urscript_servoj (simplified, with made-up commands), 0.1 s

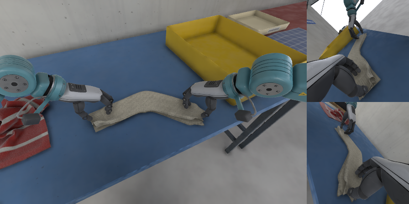R joints 101 58 -92 124 -109 49 -158, 498 -140 29, 2 3 -100, 64 77 4, 45, tips 15 17 124, 21 77 126, 4 77 126. L joints 72 62 -57 122 83 -61 -7, 481 179 27, 2 -4 -100, -47 88 -4, 44, tips 15 -18 124, 21 -76 125, 4 -76 125. Torso joints 160. Base. Head 0 50. Camera 213 0 407, 64 0 -77, 0 -100 0
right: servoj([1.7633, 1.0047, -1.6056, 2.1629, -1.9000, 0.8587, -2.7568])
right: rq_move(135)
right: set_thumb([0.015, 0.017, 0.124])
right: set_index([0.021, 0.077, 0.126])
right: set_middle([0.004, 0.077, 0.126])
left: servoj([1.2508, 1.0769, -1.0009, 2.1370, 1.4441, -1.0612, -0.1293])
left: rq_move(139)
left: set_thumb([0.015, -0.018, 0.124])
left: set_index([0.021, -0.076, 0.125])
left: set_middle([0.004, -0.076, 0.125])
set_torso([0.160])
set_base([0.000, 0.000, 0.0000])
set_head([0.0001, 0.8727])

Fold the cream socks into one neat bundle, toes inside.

right: servoj([1.7326, 1.0061, -1.6170, 2.1559, -1.9279, 0.8329, -2.7614])
right: rq_move(159)
right: set_thumb([0.015, 0.022, 0.124])
right: set_index([0.021, 0.071, 0.126])
right: set_middle([0.004, 0.071, 0.126])
left: servoj([1.2241, 1.0736, -1.0135, 2.1266, 1.4235, -1.0388, -0.1494])
left: rq_move(160)
left: set_thumb([0.015, -0.023, 0.124])
left: set_index([0.021, -0.072, 0.125])
left: set_middle([0.004, -0.073, 0.125])
set_base([0.000, 0.000, 0.0001])
